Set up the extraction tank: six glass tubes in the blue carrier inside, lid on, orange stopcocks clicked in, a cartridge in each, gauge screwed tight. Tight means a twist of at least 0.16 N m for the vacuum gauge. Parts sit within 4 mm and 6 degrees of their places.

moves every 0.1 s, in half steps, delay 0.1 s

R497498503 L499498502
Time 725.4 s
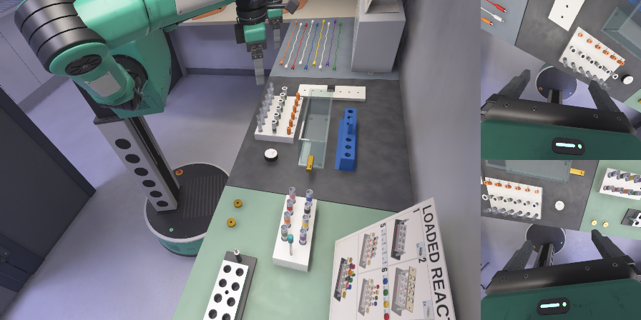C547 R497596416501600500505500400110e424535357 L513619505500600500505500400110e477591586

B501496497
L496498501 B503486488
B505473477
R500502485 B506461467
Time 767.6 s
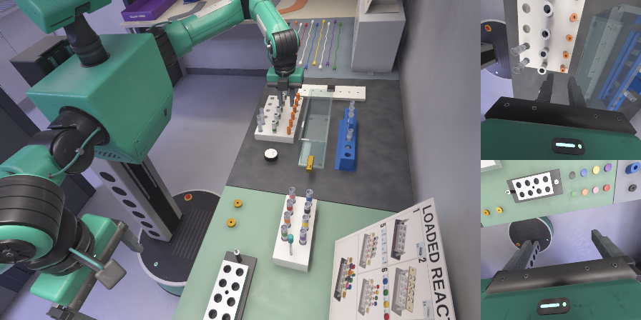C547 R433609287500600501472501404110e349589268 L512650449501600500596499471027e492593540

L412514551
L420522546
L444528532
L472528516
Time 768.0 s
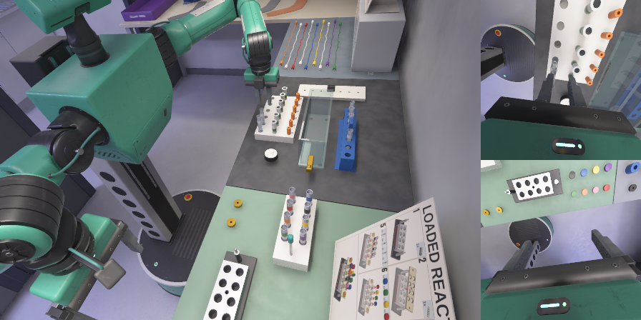C547 R433609287500600500472501404110e349589268 L497653457501600499596499471027e485594549

L490518507
hold
hold
hold
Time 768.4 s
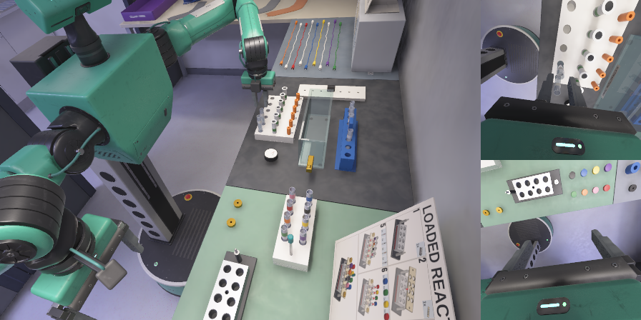C547 R433609287500600500472501404110e349589268 L495656459500600500596500471027e483596551

hold
hold
L497500499
hold
L498498501
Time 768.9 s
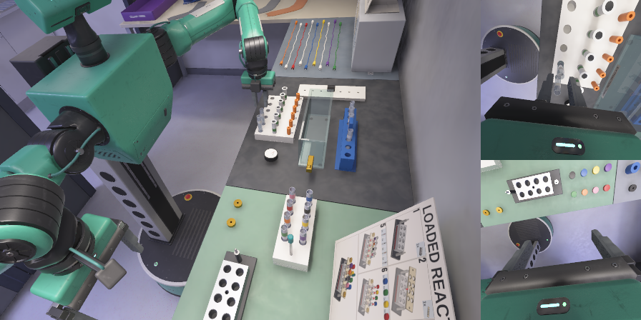C547 R433609287500600500472500404110e349589268 L495656458500600500596500471027e483596551

hold
hold
L498512501
L498524501
L498534501
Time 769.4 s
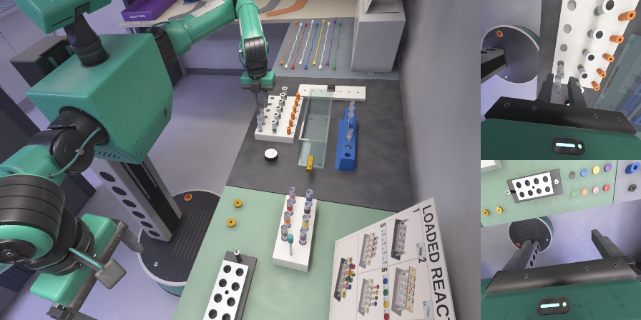C547 R433609287500600500472500404110e349589268 L495658458500600500596500471027e483597551

L499538503
L497530502
L498518501499500498500
L498510501
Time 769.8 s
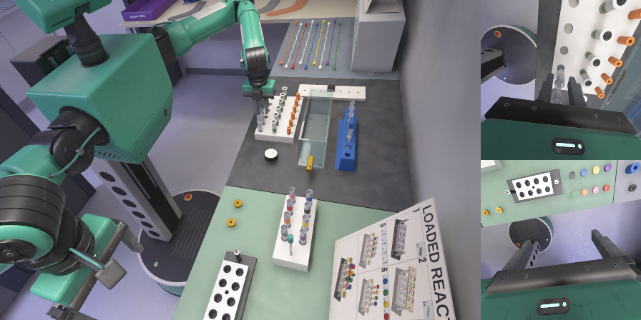C547 R433609287500600500472500404110e349589268 L495665458500600500596500471027e484600551

hold
hold
L498498501500500500484
hold
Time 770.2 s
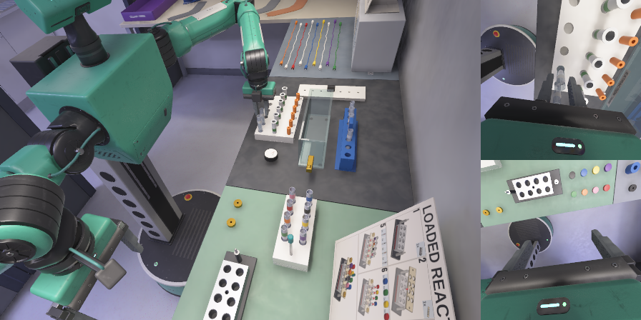C547 R433609287500600500472501404110e349589268 L495666458500600499596499471027e484600551

hold
hold
L499496503
L499482503
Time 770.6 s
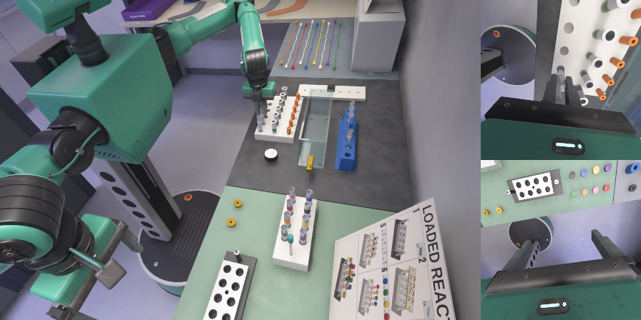C547 R433609287500600500472500404110e349589268 L495666458500600500596500471015e484600551

L498460501e500482500
L498430501e498470501
L502408499e499458498
L515402490
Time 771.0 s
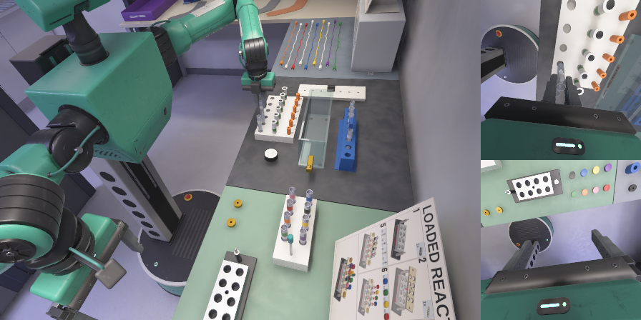C547 R433609287500600500472501404110e349589268 L495655458501600499596499471015e483596551

L532406476
L554430462
L573454447
L583470440e546482431
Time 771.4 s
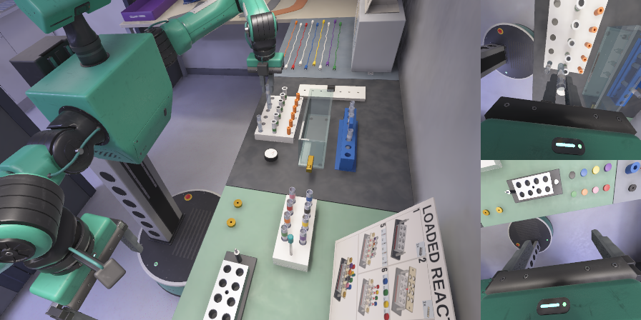C547 R433609287500600500472500404110e349589268 L504637451500600500596500471015e487588545

L585480439e542482429
L585482439
L585484439499500498500
L586484441
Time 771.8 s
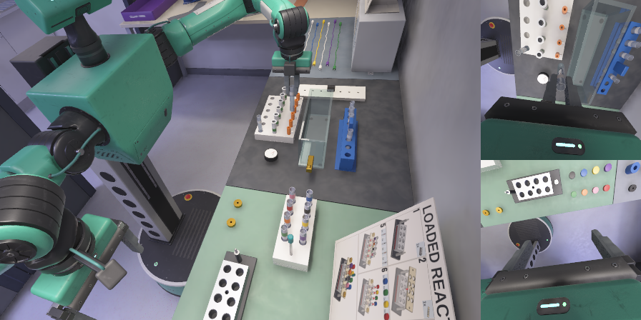C547 R433609287500600500472500404110e349589268 L524632437500600500596500471015e497585529

L587484440
L587484440
L587484440e523488408
L586486441
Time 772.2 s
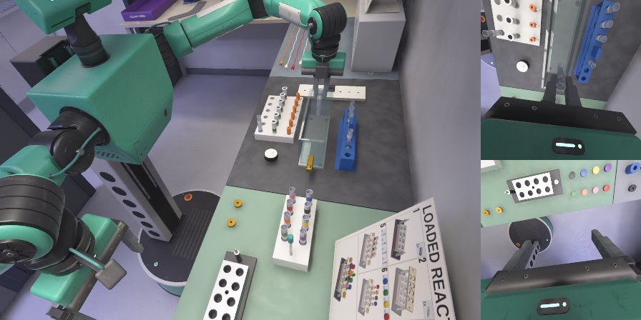C547 R433609287500600500472500404110e349589268 L543629423499600500596501471015e504583511

L584490442
L572516450
L557540463
L533548481
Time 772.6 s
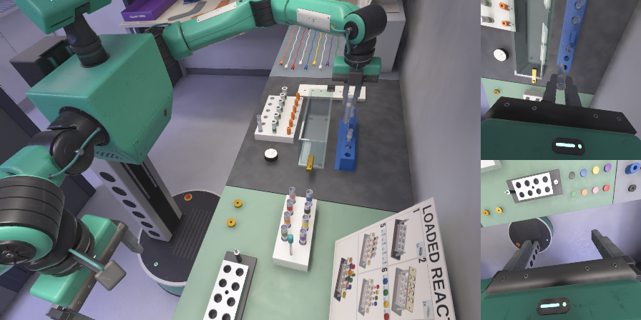C547 R433609287500600500472501404110e349589268 L560630410499600500596500471015e507583490

L512540497
L502522503
L498506504
hold
